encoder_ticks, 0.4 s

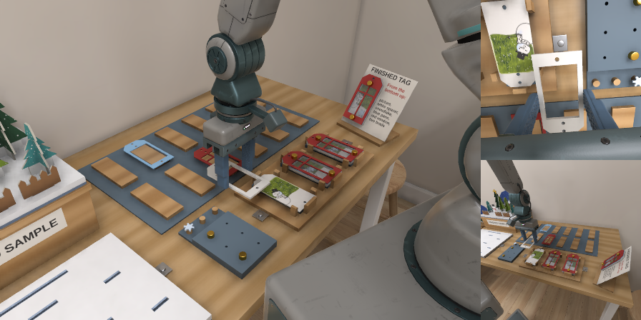R joints -15 34 1 127 -1 20 -4, 442 102 62, 0 0 -100, -34 94 0, 56. Torso joints 561. Base. Camera -57 378 496, 71 -40 -58, -49 -87 1
1882,2431,2054,3489,2037,2271,2000,56,561,0,0,2048

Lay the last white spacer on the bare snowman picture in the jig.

1996,2412,2060,3579,2012,2202,1916,54,561,0,0,2048
